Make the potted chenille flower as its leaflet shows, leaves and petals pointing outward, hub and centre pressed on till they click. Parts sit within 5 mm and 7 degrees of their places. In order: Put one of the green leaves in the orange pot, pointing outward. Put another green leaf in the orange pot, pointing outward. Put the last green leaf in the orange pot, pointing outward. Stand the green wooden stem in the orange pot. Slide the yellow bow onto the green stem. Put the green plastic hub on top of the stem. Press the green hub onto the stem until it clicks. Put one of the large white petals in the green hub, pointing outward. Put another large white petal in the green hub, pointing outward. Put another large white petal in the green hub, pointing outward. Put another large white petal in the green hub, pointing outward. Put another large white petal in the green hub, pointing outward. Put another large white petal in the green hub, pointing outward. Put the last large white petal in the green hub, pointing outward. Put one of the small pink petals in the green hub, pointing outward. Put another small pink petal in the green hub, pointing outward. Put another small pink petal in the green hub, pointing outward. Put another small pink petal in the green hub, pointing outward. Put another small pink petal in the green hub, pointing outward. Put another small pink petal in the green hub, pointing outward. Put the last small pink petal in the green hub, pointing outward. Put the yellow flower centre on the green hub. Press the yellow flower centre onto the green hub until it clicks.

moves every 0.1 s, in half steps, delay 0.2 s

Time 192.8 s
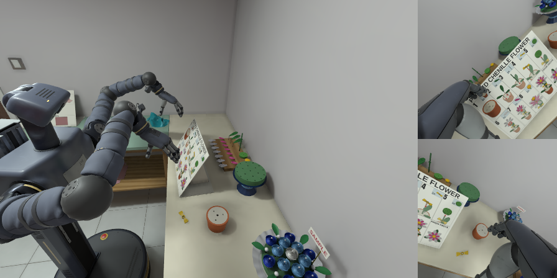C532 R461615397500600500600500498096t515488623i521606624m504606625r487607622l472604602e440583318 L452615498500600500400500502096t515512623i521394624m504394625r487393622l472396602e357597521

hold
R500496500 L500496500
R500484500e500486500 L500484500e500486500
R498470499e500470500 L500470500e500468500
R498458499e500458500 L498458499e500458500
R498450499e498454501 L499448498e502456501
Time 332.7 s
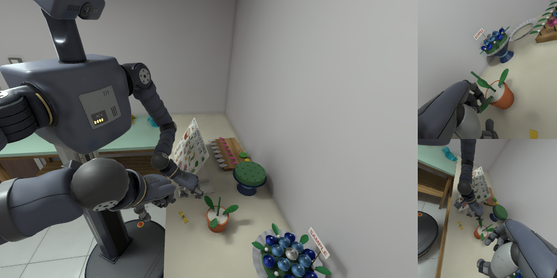C532 R472599324500600501539499592017t515524624i516569625m506543574r490540566l479539560e393554267 L490665389519598501405518525019t516477606i517431607m506457574r490460566l479461559e451627477

L467540511495440515500e449522451
L469540511499440508500r501500500e459518452
L471540513501438506500e461514450
L473540513502438504500e456512446
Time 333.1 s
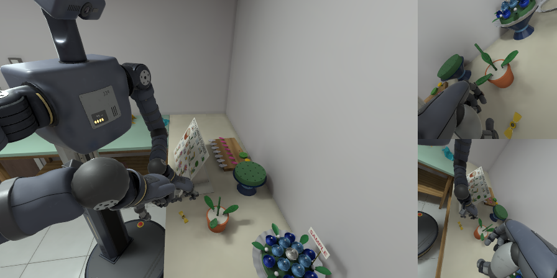C532 R471599324500600500539500592017t515524624i516569625m506543574r490540566l479539560e393554267 L482674391503600498402502482018t517476606i517430607m506457574r490460566l479461560e440632468

L479546510502454504500
L486550505502474502500
L494534503
L500512502500498500500
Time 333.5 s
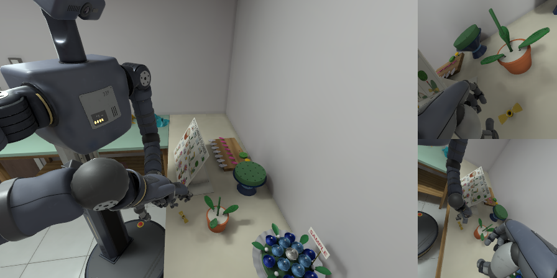C532 R471599324500600501539500592017t515524624i516569625m506543574r490540566l479539560e393554267 L477683394500600500416500446018t517476606i517430607m506457574r490460566l479461560e432634458

hold
L500500500
hold
L500518498
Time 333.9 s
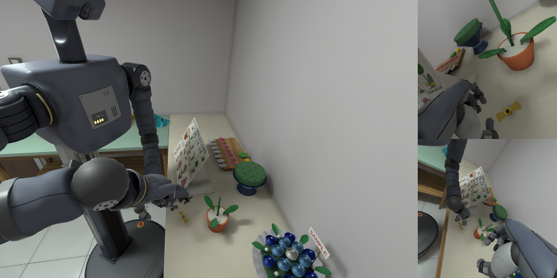C532 R472599324500600501539500592017t515524624i516569625m506543574r490540566l479539560e393554267 L477686394500600500417500444018t517476606i517430607m506457574r490460566l479461560e430635457

L498538498
L498548498
L498548498
L500540500
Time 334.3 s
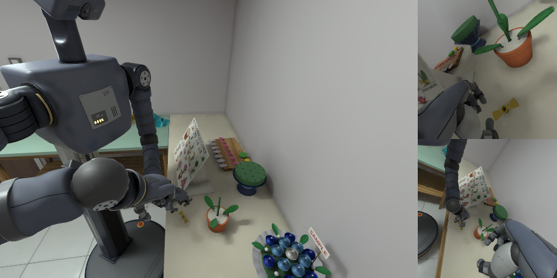C532 R471599324500600501539500592017t515524624i516569625m506543574r490540566l479539560e393554267 L477692394500600500417500444018t517476606i517430607m506457574r490460566l479461560e430635456

L500528500
L500516500
hold
hold
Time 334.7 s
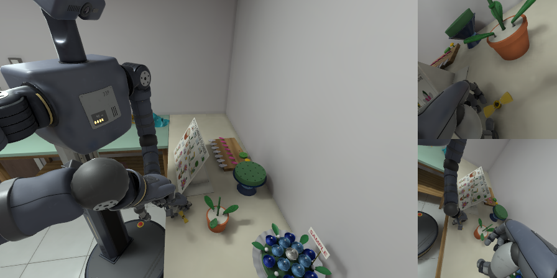C532 R471599324500600501539500592017t515524624i516569625m506543574r490540566l479539560e393554267 L476700394500600500417500444018t517476606i517430607m506457574r490460566l479461560e429635454

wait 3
L500502502
hold
L500500500
hold
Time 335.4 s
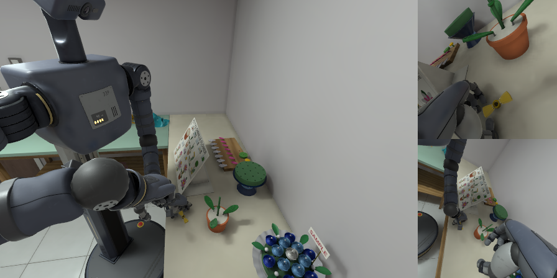C532 R471599324500600501539499592017t515524624i516569625m506543574r490540566l479539560e393554267 L476700394500600500417500444018t517476606i517430607m506457574r490460566l479461560e429635454

hold
Lt500498500i500502500
Lt500495500i500505500
hold
Li500505500
Lt500498500i500505500
hold
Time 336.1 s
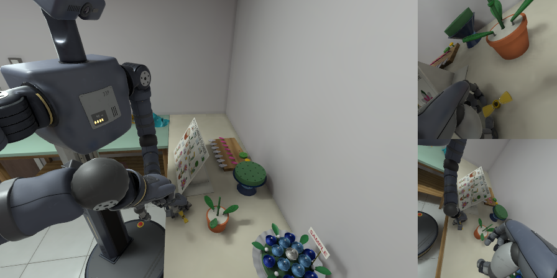C532 R472599324500600501539500592017t515524624i516569625m506543574r490540566l479539560e393554267 L476700394500600500417500444012t517473606i517434607m506457574r490460566l479461560e429635454

Lt500498500i500505500
Lt500497500i500505500
Lt500498500i500500501
L500502500t500499499i500502499m500500499r500500499l500500499
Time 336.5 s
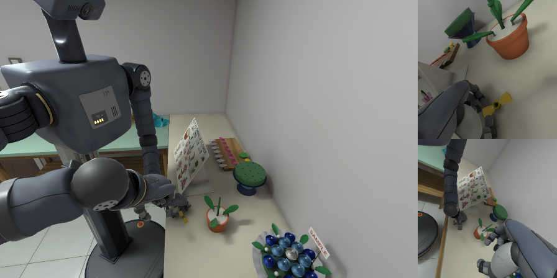C532 R471599324500600501539500592017t515524624i516569625m506543574r490540566l479539560e393554267 L476700394500600500417500444008t517470606i518439608m506457574r490460566l479461560e429635454

Lt501497498i501503497m500500497r500500497l500500497
Ll501500497
Lt501496499i501505498m500500497r500500497
Lt500497499m500500497r500500497l501499497
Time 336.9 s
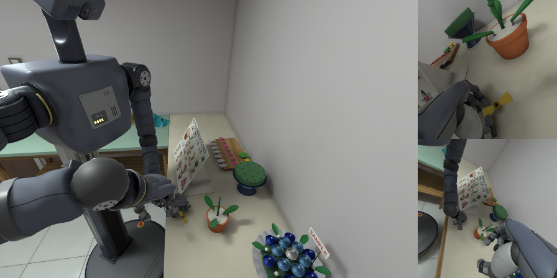C532 R471599324500600501539499592017t515524624i516569625m506543574r490540566l479539560e393554267 L476700394500600500417500444007t517470606i518439608m506457573r491460565l479461559e429635454

Lm500500497
L500500500m500500497r500500497
L500494500m500500497l500500498
L500486502
